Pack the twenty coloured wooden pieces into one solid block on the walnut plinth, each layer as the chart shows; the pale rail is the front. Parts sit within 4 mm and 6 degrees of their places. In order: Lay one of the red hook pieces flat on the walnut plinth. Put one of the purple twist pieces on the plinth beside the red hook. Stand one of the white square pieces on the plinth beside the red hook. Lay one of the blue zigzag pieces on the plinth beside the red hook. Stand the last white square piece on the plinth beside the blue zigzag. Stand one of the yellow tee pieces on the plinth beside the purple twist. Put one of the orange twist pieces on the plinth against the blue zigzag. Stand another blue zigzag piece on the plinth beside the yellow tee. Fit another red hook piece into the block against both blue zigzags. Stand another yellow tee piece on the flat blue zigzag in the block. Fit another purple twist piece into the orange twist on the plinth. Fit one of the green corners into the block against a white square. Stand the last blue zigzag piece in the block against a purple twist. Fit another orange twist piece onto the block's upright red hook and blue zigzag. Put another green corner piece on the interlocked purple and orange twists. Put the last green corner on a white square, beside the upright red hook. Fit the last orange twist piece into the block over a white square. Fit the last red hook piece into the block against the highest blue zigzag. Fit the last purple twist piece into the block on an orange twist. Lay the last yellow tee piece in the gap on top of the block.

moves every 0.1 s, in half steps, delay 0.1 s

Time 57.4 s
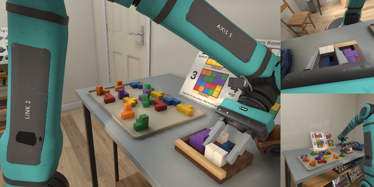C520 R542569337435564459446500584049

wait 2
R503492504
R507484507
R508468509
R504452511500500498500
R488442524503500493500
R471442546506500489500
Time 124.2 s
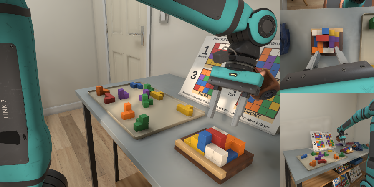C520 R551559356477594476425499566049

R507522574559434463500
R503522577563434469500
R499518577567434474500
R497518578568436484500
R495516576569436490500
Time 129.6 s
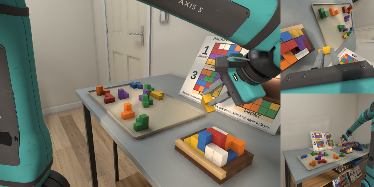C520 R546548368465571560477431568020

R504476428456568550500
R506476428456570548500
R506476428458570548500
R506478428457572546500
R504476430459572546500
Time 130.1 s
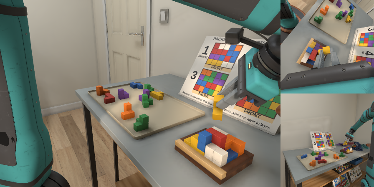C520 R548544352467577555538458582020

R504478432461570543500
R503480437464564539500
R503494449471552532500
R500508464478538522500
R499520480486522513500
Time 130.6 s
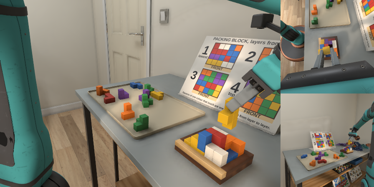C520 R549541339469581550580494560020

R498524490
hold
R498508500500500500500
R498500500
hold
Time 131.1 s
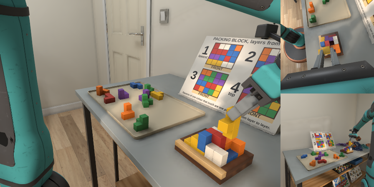C520 R549545337469582548584500554020

hold
R498500498
R500504498
R500508498
R500510498
R498512500
R498512500
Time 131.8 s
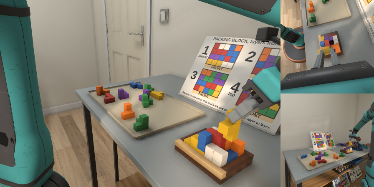C520 R549546337469582548584500554020

R498512500
R498512498
R498512498
R498514500
R498514500
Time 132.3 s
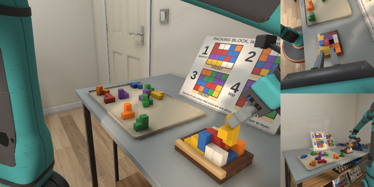C520 R549549337469582548584500554020

R496512501
R496512499
R498512500
R498512500
R498512500
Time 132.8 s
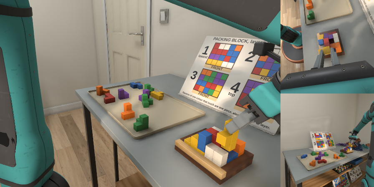C520 R549552337469582548584500554020

R496512499
R496512499
R496512501
R496512501
R498512500
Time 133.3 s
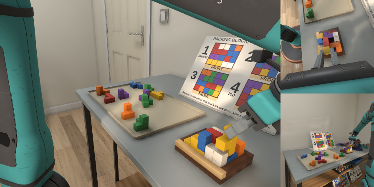C520 R549556337469582548584500554020

R498510500
hold
R498502500
hold
hold
R498498498500500500510
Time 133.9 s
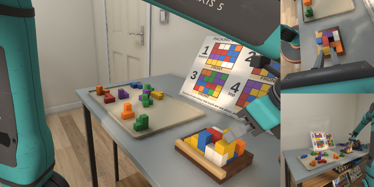C520 R549558337469582548584500554020

R498498498500500500507
hold
hold
R496498501
hold
hold
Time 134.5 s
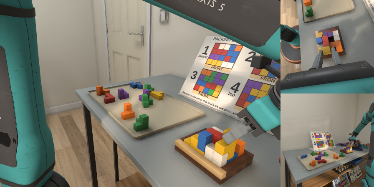C520 R549558337469582548584500554027

hold
R501490496
R503484493
R501478496498500500500
R494480509494498503500
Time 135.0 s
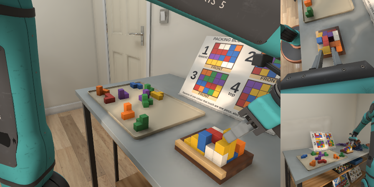C520 R549557336469582548584500554027

R474488537483496509500
R457498566473492517500
R439504594461488519500
R432506611453486520500
R431506616448486515500
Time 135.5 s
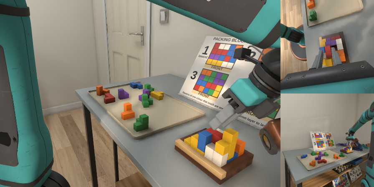C520 R543556348459585532581517557027

R433506613447488509500
R436506611448488503500
R438504608451488497500
R440504608452488492500
R443504605453488488500
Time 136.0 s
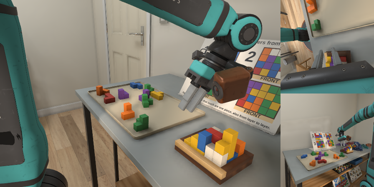C520 R530557371454589494574542552027

R446504607454488484500
R448504607458488479500
R446504609461486472500
R446504611464486468500
R447504615465486463500
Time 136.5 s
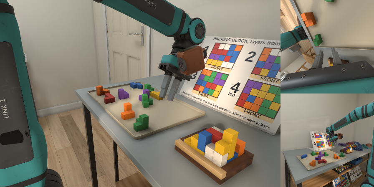C520 R519558394469587461576547544027

R449504617471486460500
R450504620474484458500
R449504625480482453500
R446504633483480448500
R445504638488480445500
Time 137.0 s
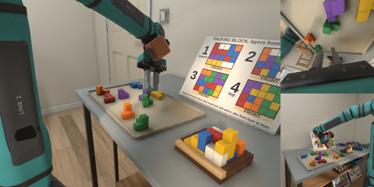C520 R508559419501580441584532545027

R445506640494478444500
R451514624500480451500
R462530596504484463500
R476540561504490477500
R491542528504494489500
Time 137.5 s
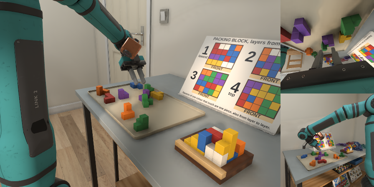C520 R498563445537571440583503555027

R497530509
R500516500
hold
hold
hold
hold
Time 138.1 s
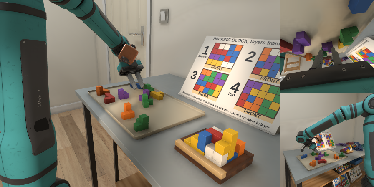C520 R497568448540571442582500557027

hold
R501498496
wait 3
R501498496500500500523
R503500493
R508510486
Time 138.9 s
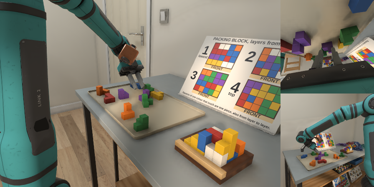C520 R498568447540571442582500557029

R515522479
R521536468
R526542461
R522536466
R516524475
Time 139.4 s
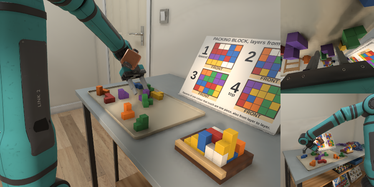C520 R500572444540571442582501557050

hold
hold
hold
hold
R500498498500500500460
R500498498500500500460
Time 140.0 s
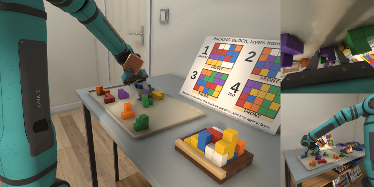C520 R503576440540571442582500557050

R500498498500500500460
R500498498500500500490
R500498498500500500490
R500498498500500500490
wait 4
R500490498
R500476498
R500446498
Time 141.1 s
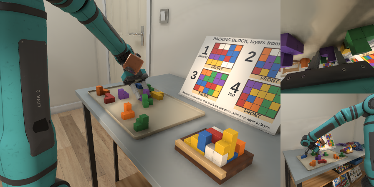C520 R503576440540571442582501557043

R500420498
R501414496
R503424491498500502500
R512448474492496512500
R522468451484492525500
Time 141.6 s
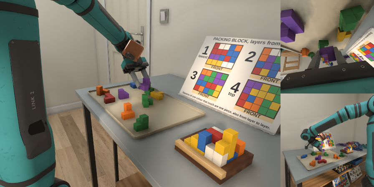C520 R503562439540571442582501557043

R540476418477486545500
R554476389472482560500
R562472367472478574500
R566472358476476581500
R568472356483474586500
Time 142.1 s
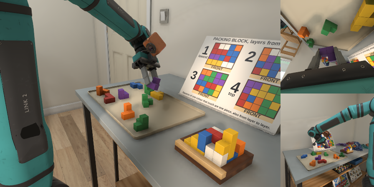C520 R512556420519572433567540563043

R568472356491474589500
R568470358500472589500
R568470358509472588500
R569470360517472586500
R569470360525472583500
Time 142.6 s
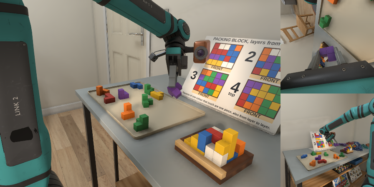C520 R527551390485572433515569571043

R569472362533470582500
R569472364540470578500
R569472364547470573500
R570470368553472568500
R566472377553474560500
